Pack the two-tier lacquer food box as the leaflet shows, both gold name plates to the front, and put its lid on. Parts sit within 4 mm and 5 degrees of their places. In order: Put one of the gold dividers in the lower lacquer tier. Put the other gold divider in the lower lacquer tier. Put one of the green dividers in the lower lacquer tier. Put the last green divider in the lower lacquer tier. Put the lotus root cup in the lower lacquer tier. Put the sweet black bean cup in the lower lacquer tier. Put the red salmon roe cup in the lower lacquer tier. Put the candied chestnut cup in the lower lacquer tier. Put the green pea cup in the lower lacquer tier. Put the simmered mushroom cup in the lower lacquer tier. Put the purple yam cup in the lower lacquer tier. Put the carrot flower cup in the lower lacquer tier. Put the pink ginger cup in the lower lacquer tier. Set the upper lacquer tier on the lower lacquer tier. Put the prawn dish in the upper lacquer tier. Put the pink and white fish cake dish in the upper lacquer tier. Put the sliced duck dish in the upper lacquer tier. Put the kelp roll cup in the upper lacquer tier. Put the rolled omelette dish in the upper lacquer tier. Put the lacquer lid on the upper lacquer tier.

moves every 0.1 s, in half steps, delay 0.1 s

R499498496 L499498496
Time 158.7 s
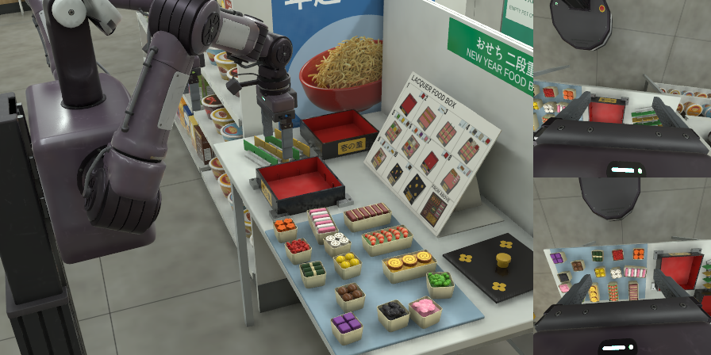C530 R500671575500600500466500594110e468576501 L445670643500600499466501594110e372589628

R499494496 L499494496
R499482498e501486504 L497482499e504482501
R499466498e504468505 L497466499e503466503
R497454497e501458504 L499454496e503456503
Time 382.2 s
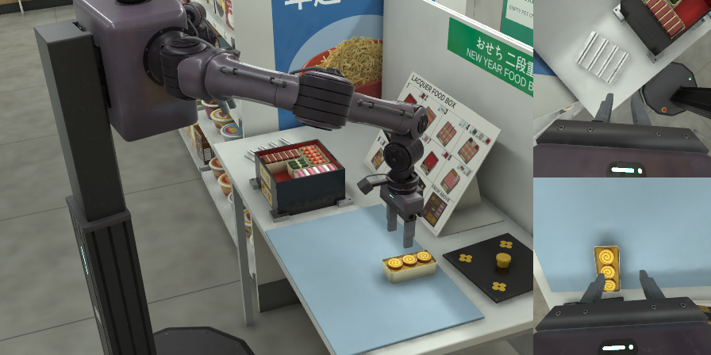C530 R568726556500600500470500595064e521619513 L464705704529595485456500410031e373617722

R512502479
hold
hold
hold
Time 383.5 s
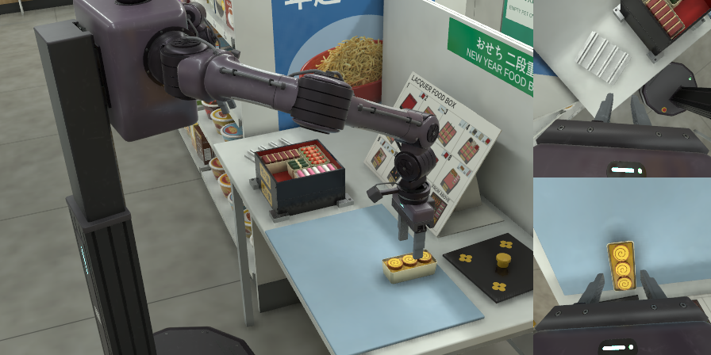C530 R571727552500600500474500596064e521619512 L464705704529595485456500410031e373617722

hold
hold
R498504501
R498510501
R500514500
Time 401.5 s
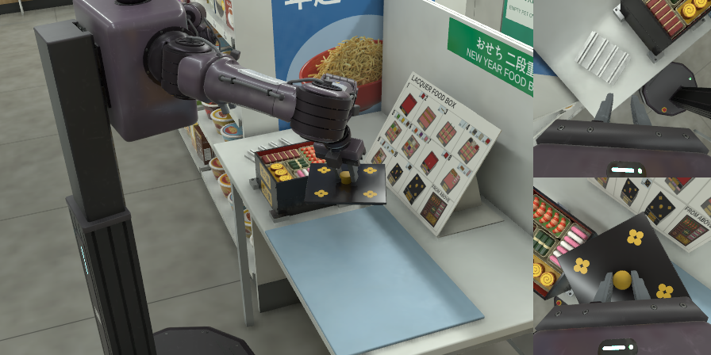C530 R538711611517592534589500455031e522624516 L464706704529595485456500410031e373617722

R446496588502474499500
R445496586500472500500e537508585
R445496586500474500500e532504591
R445498586502474499500e524508591
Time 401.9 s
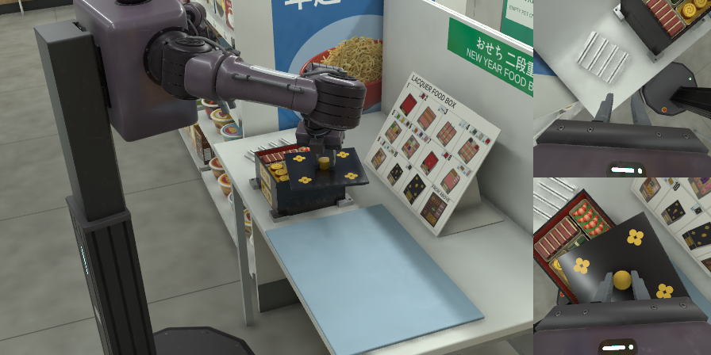C530 R526711631510592537596500474031e530626534 L464705704529595485456500410031e373617722

R446498582502474499500
R449496570500476500500
R455498556500482500500
R468504537
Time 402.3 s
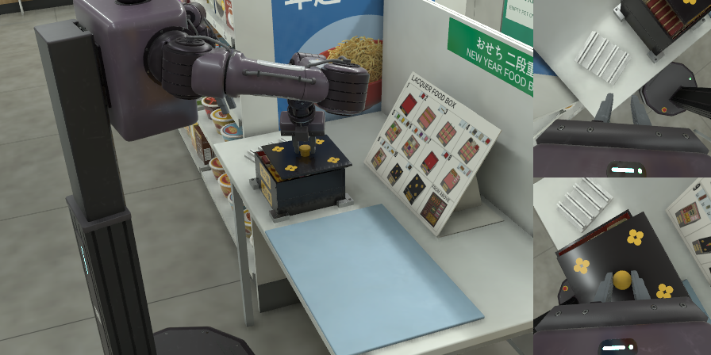C530 R515711647504593538600500491031e533628551 L464706704529595485456500410031e373618722

R479506521502498499500
R490504507
hold
hold
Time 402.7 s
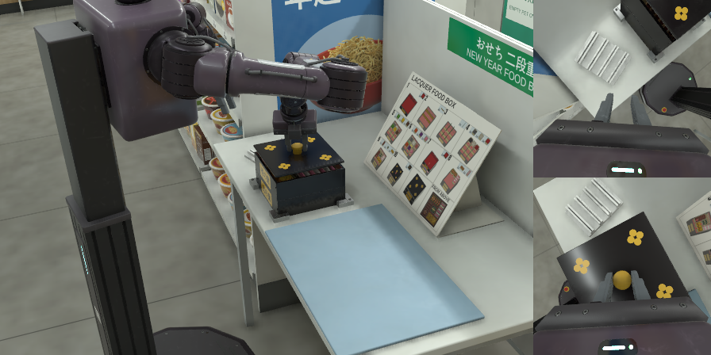C530 R512712651503592538600500492031e533630555 L464706704529595485456500410031e373617722

hold
R501502497
R501508496
R501510496
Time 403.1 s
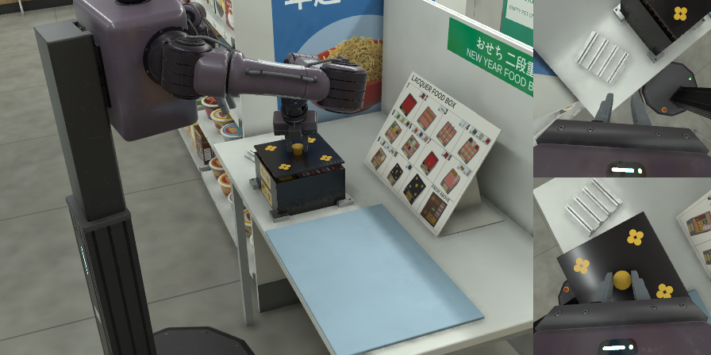C530 R512713651503592538600500492031e533630555 L464706704529595485456500410031e373618722

R501510496
R499508496
R497506499
R497504499
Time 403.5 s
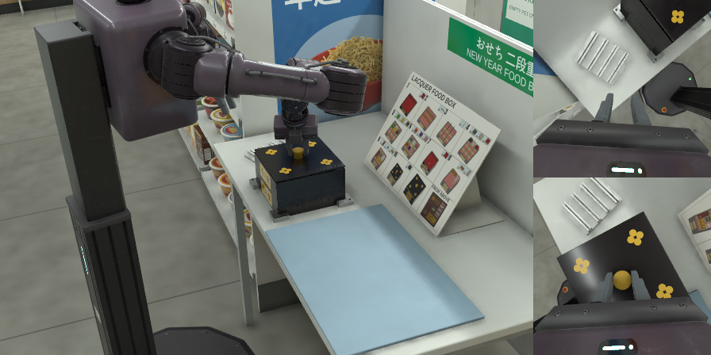C530 R513716650503592538600500492031e532631555 L464706704529595485456500410031e373618722

hold
R499500496
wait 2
R499498496
R499496498500500500519
hold
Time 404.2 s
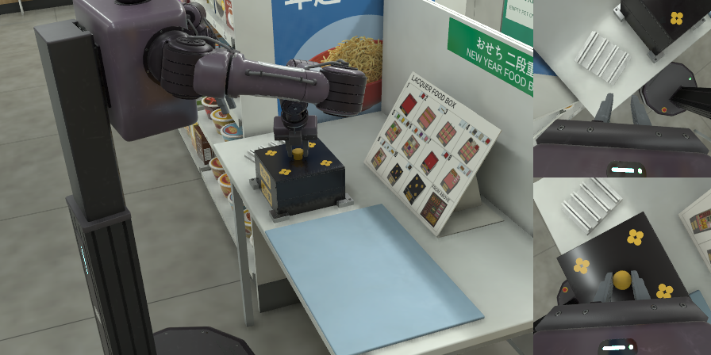C530 R512716650503592538600500492031e532632555 L464706704529595485456500410031e373618722

R499496498
hold
R499496496
R500476492
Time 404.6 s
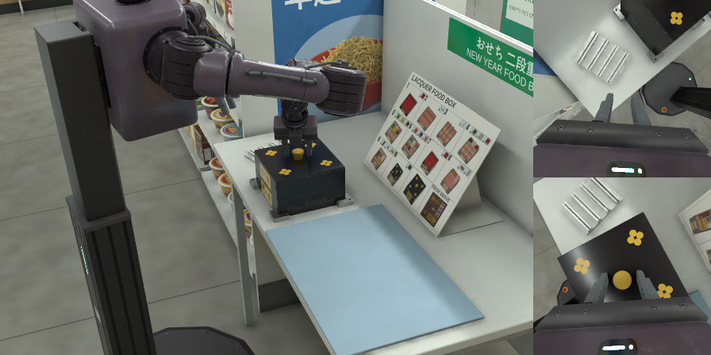C530 R512716650503592538600500492050e532631555 L464706704529595485456500410031e373617722

R499454484
R501438462
R504432440
R509444420
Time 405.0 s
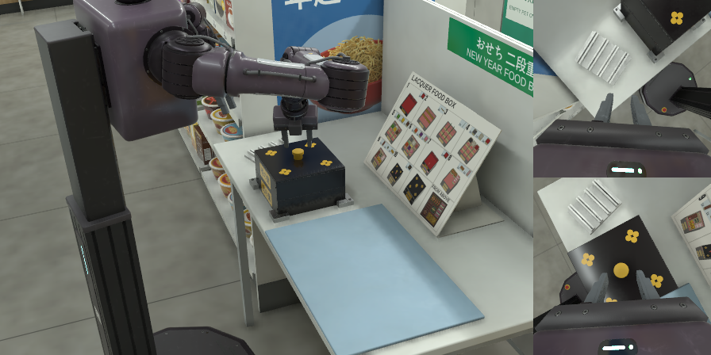C530 R513703643504592539600500492050e533625546 L464706704529595485456500410031e373617722

R513462406
R513470402e471474400
R511474409
R509480426
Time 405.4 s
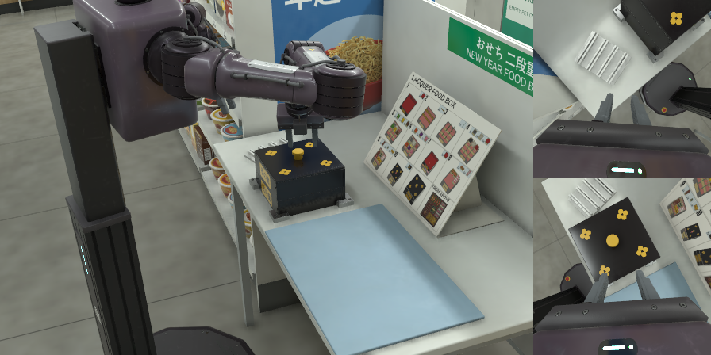C530 R516696622504592539600500492050e527620523 L464706704529595485456500410031e373618722

R505486448
R502492474
hold
hold
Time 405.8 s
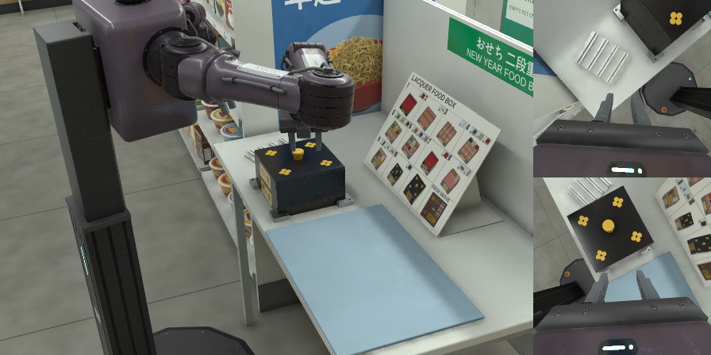C530 R517694615504592539600500492050e523619516 L464705704529595485456500410031e373618722

hold
hold
hold
hold
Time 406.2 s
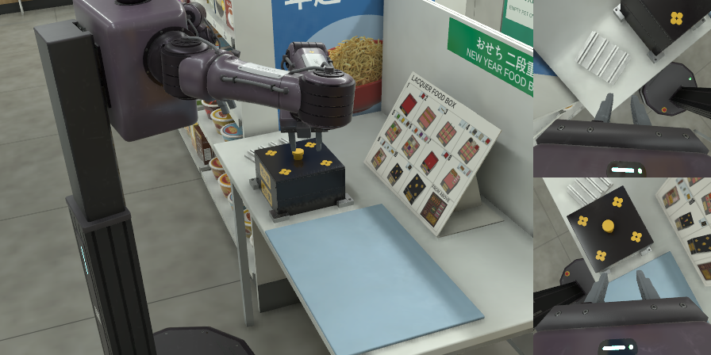C530 R517694616503592539600500492050e523619516 L464706704529595485456500410031e373618722

hold
hold
hold
hold
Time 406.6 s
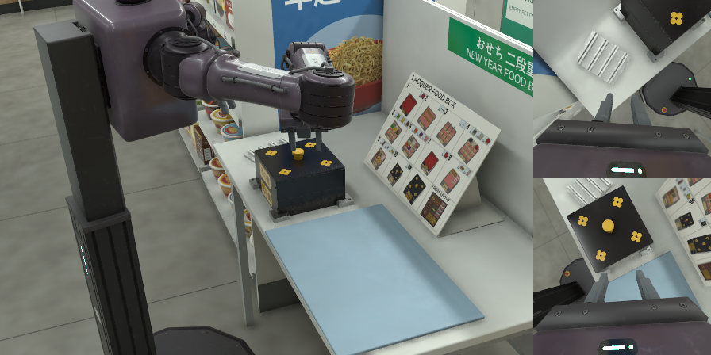C530 R517694616503592538600500492050e523619516 L464706704529595485456500410031e373618722

hold
hold
hold
hold
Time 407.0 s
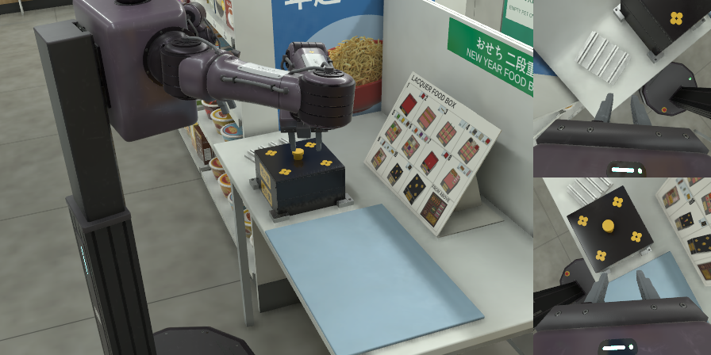C530 R517694616503592538600500492050e523619516 L464706704529595485456500410031e373618722

done
